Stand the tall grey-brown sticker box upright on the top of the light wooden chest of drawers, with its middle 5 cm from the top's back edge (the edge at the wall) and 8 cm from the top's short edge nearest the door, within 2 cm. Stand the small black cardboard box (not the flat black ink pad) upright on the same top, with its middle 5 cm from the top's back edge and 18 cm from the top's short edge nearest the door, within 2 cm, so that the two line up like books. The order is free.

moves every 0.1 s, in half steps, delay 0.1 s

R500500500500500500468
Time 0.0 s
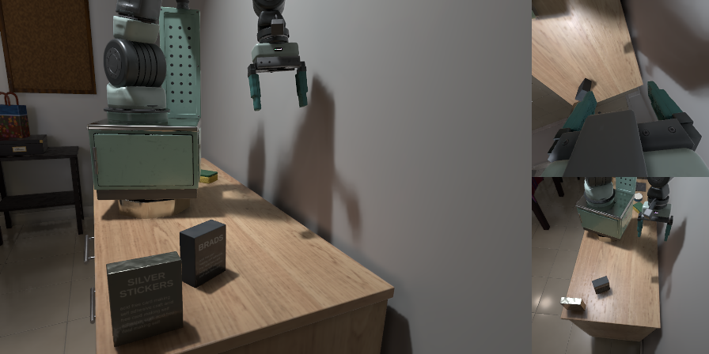C515 R508511441515597482596490525094e438402465

R493504492502504501500
R485510478505510503500
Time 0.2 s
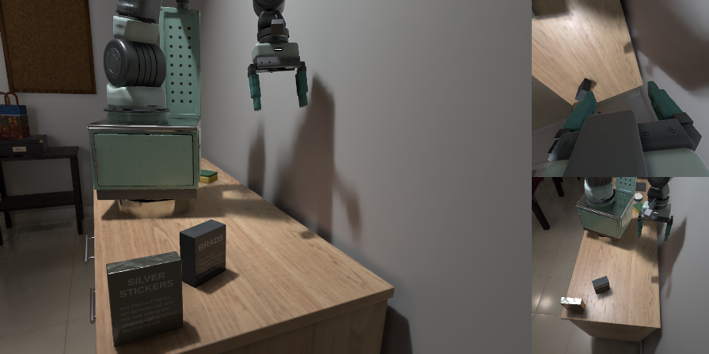C515 R507512440514597482597490524085e438402465

R475518459512516504500
R463526441516522504500
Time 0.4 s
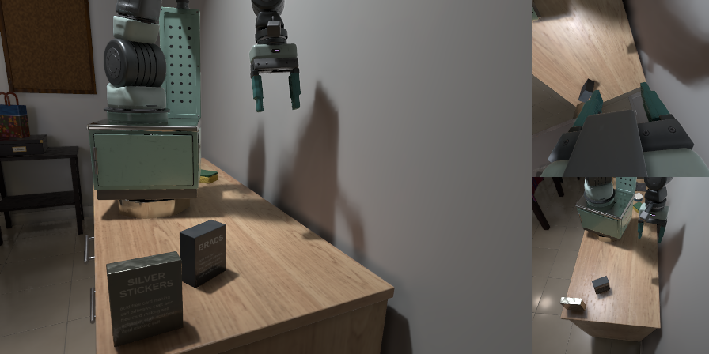C515 R505513436512598485598491518062e439402462

R455530432519528503500
R455530432519528503500
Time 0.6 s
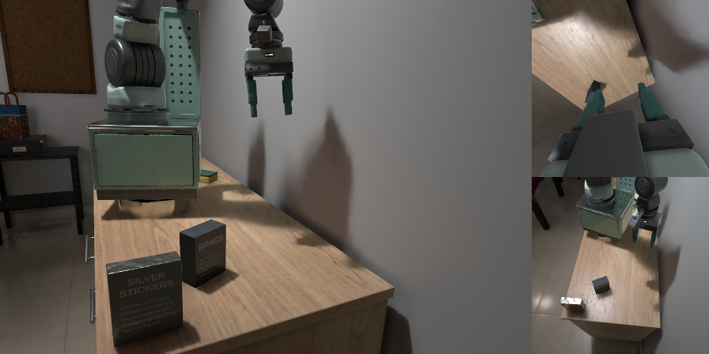C515 R501516430510599490599491510062e439403460

R457530433519528503500
R458530431520530502500
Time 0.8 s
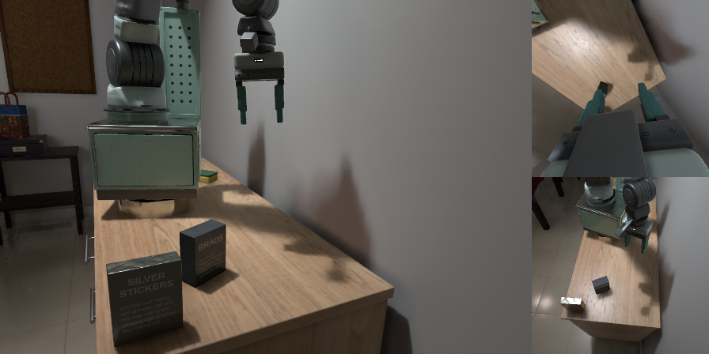C515 R496519423508600496600492499062e439404454

R457530433521528500500
R458530434519528499500
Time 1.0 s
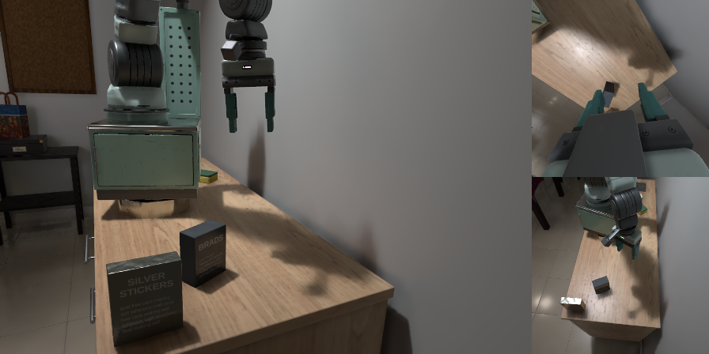C515 R490523413508600505599493485062e438408444

R459530432517528498500
R459530432518528496500
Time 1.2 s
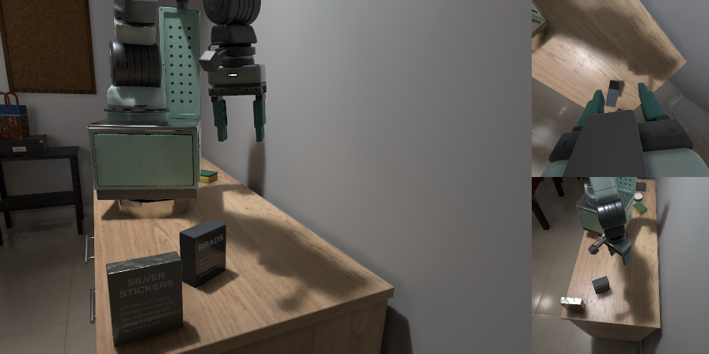C515 R487526408508599509597494476062e438409440

R459530430519530494500
R462530432519530494500
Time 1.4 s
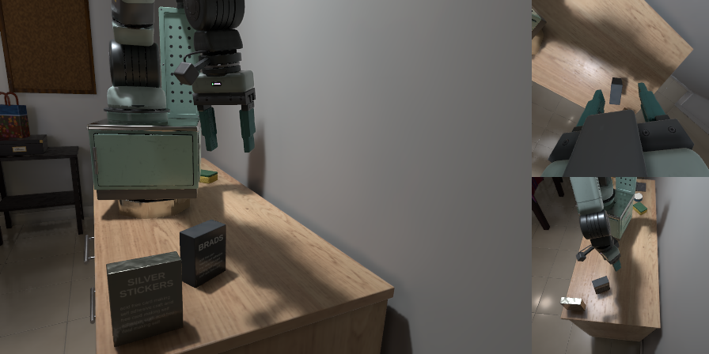C515 R482530399513598517593494463062e434414430

R460530431519528494500
R462530432517528493500
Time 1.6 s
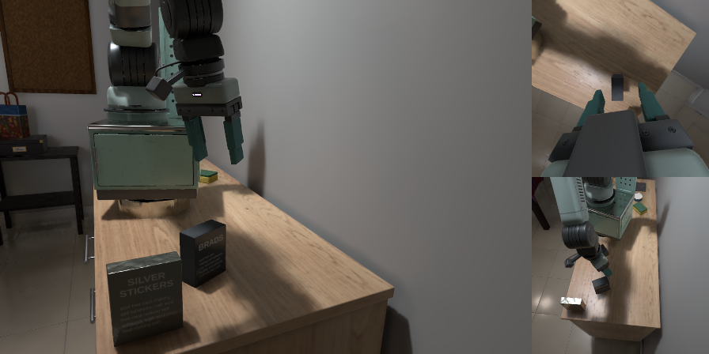C515 R477533391517596522588496452062e431419422

R460530431516530491500
R464528433515528490500e468546446
